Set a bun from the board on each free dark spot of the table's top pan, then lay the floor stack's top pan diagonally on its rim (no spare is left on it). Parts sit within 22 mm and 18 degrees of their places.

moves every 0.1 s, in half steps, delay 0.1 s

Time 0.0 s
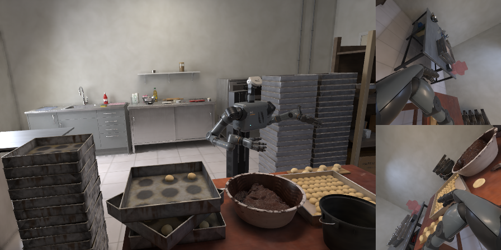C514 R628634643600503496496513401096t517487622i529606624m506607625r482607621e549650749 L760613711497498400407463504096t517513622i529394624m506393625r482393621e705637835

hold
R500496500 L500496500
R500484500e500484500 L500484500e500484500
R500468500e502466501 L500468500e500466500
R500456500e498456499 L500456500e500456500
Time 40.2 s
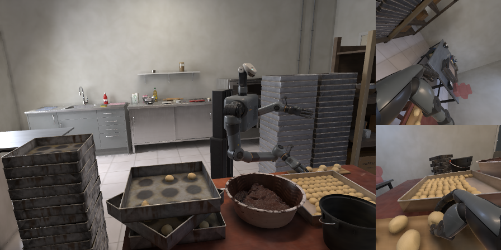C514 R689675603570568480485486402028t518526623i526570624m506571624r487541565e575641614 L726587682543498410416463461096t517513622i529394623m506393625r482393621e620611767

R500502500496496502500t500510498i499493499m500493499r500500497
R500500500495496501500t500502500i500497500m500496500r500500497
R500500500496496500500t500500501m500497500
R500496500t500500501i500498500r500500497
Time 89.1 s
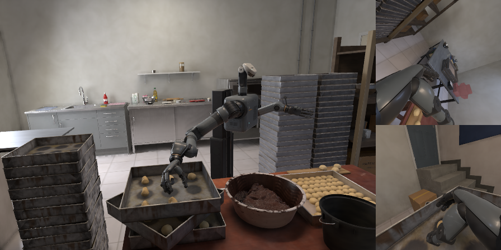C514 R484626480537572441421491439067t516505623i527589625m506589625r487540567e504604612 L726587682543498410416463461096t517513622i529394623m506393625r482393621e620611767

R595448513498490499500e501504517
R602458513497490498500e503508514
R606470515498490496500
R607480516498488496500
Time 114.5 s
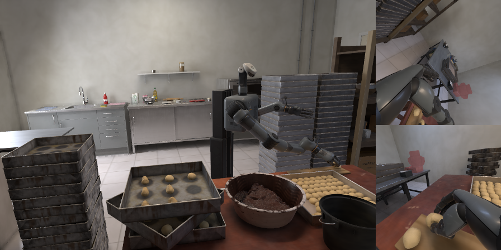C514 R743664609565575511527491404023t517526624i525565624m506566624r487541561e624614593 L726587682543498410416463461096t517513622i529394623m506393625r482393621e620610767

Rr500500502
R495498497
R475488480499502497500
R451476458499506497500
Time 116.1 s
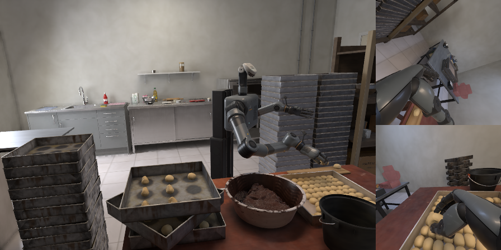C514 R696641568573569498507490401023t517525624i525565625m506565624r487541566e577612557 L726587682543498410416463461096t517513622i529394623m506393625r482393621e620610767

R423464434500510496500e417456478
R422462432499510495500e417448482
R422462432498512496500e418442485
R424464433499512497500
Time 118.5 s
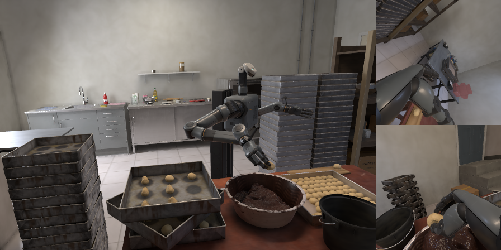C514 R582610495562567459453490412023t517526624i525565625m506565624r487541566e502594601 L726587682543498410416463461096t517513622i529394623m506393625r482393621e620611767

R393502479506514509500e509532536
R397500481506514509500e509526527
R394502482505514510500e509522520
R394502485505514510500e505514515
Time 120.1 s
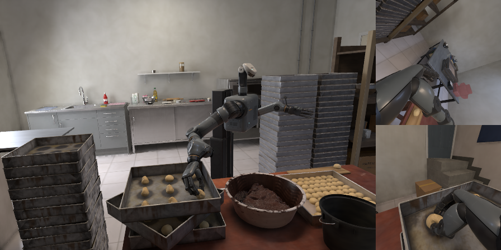C514 R504634483534585459430493429023t517526624i525565625m506565624r487541566e506606611 L726587682543498410416463461096t517513622i529394623m506393625r482393621e620611767

R500522500
hold
hold
hold
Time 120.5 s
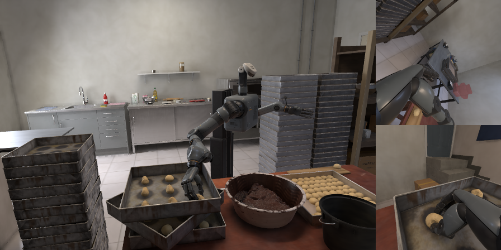C514 R503641483533585459430493429023t517526624i525565625m506565624r487541566e507608611 L726587682543498410416463461096t517513622i529394623m506393625r482393621e620610767

Rt500499500i500501500m500501500
R500498500t500491500i501510501m500510501
Rt500482500i502520501m500520501r500500501
R500496500t500481500i502521500m500521500
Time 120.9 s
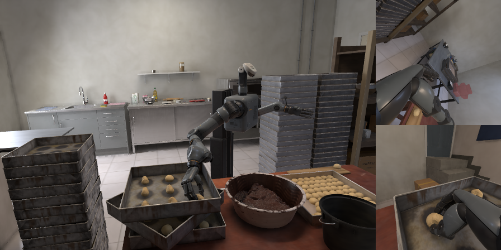C514 R503641483533585459430493429034t517521624i526571625m506571625r487541566e507608611 L726587682543498410416463461096t517513622i529394623m506393625r482393621e620610767

R500494500
R500488500
R506462501
R513432501498498499500
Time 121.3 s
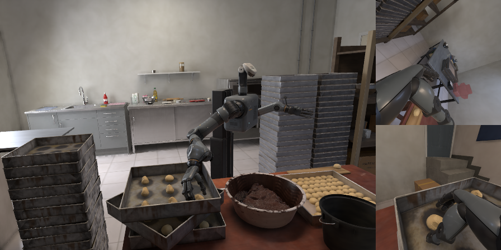C514 R503639483533585459430493429068t517505624i527588625m506589625r487541567e507608611 L726587682543498410416463461096t517513622i529394623m506393625r482393621e620610767

R530412504498496499500
R547408508498494499500
R566416507497490498500e500500493
R579430508496488495500e508512491
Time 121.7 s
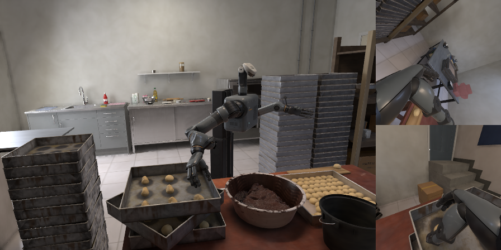C514 R511621484535584458432492427068t517504624i527588625m506589625r487541567e504603611 L726587682543498410416463461096t517513622i529394623m506393625r482393621e620610767

R593452510493486493500
R601470510491484492500
R607486513492484490500
R608494512493484489500
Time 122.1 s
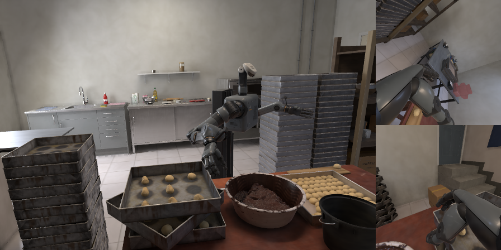C514 R532611486544579458440491421068t517504624i527589625m506589625r487541567e506607610 L726587682543498410416463461096t517513622i529394623m506393625r482393621e620610767

R608496512493484489500e515522495
R609496513492484490500e516522493
R607498516492484490500e520524491
R606498518493482489500
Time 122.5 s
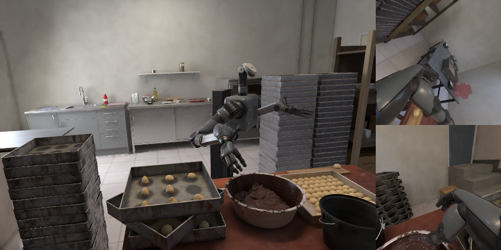C514 R556610489554573459448490415068t517504624i527589625m506589625r487541567e510612609 L726587682543498410416463461096t517513622i529394623m506393625r482393621e620611767

R608498519495482490500
R607498521496482491500
R606498522495482492500
R605500524495482492500e524518480
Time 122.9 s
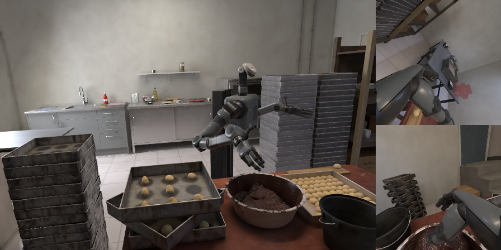C514 R580610494564568464459490409068t517504624i527589625m506589625r487541567e515617605 L726587682543498410416463461096t517513622i529394623m506393625r482393621e620611767

R605500527497482493500e523516477
R606500530499482495500e528516473
R603500530499482495500e531516472
R604502533499482495500e531516472
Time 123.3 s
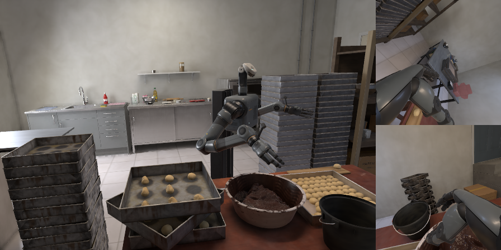C514 R603609500571564471471490405068t517504624i527589625m506589625r487541567e521621600 L726587682543498410416463461096t517513622i529394623m506393625r482393621e620611767

R601504538499482495500e530516474
R599506542500480496500
R597508548499480497500
R593510552499482497500
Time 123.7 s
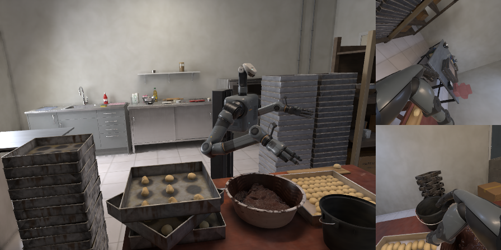C514 R625610509577562481484490402068t517504624i527589625m506589625r487541567e529625594 L726587682543498410416463461096t517513622i529394623m506393625r482393621e620611767

R591514558501482498500e534514486
R589516561500480500500e532512487
R585520564500480500500e532512489
R580522568500482500500e534514495
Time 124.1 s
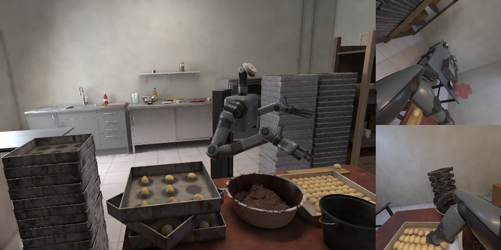C514 R643613521578561490496489401068t517504624i527589625m506589625r487541567e536628591 L726587682543498410416463461096t517513622i529394623m506393625r482393621e620611767

R577522573502482501500e534514498
R576524575502482501500e536514499
R576528575502482501500e538516500
R576528572499484502500e542516500
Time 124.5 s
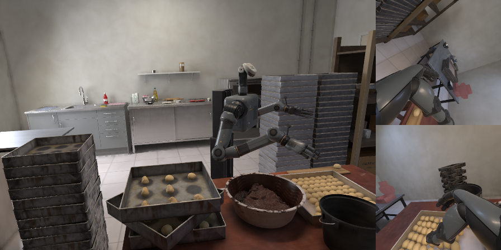C514 R662619539578562502511490401068t517504624i527589625m506589625r487541567e544632590 L726587682543498410416463461096t517513622i529394623m506393625r482393621e620610767

R576528572499484502500e546516502
R577530573501484503500e549514504
R576530572501486503500e551512505
R574530571501486503500e551512508
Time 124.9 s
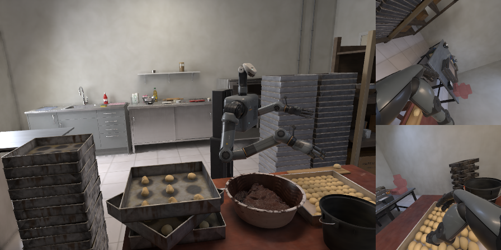C514 R679625555576564511522490403068t517504624i527589625m506589625r487541567e555635591 L726587682543498410416463461096t517513622i529394623m506393625r482393621e620611767

R576532572502486501500e555512510
R577532570500486500500e557508511
R577532570499486502500e557506511
R577532570499486502500e560504513
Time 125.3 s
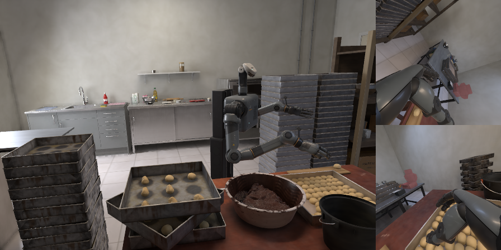C514 R693631569575564517531490405068t517504624i527589625m506589625r487541567e566637593 L726587682543498410416463461096t517513622i529394623m506393625r482393621e620611767

R578534571499488502500e560500509
R578534571501488503500e561494500
R578534571501486503500e564488487
R577534570501488503500e565480474
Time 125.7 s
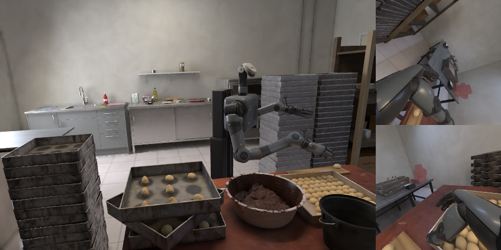C514 R712640587571566525541490410068t517504624i527589625m506589625r487541567e580637595 L726587682543498410416463461096t517513622i529394623m506393625r482393621e620611767

R575534569499488502500e569472472
R577534570500488500500e575464469
R575534569502488501500e579458471
R571532564501488503500e578458487
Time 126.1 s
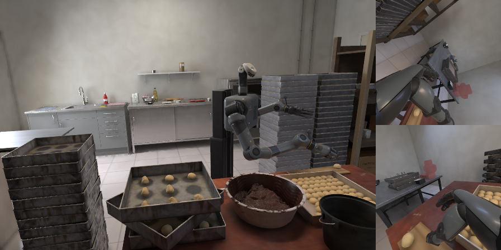C514 R727646601568567530548490413068t517504624i527589625m506589625r487541567e595632590 L726587682543498410416463461096t517513622i529394623m506393625r482393621e620611767

R563528555501490503500e567470513
R550522545499492502500e552480527
R537516535500494500500
R526510523500496500500
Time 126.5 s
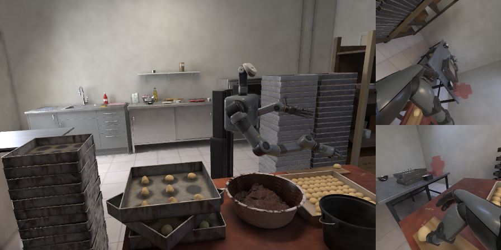C514 R742653614564568535555490417068t517504624i527589625m506589625r487541567e610625591 L726587682543498410416463461096t517513622i529394623m506393625r482393621e620611767

R513506510
hold
R500500500
hold
R500500500
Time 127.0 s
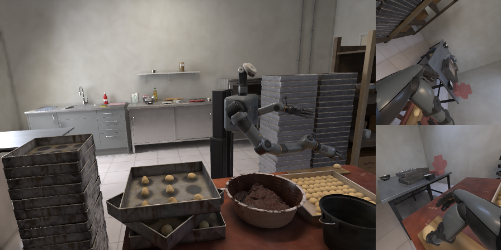C514 R744654617564568535556490418068t517504624i527589625m506589625r487541567e613624594 L726587682543498410416463461096t517513622i529394623m506393625r482393621e620611767

R500510500e499510497 L500510500e500510500
R500528500e499526497 L500528500e500528500
R498540499e499540497 L500540500e500540500
R500540500e498542499 L500540500e500542500
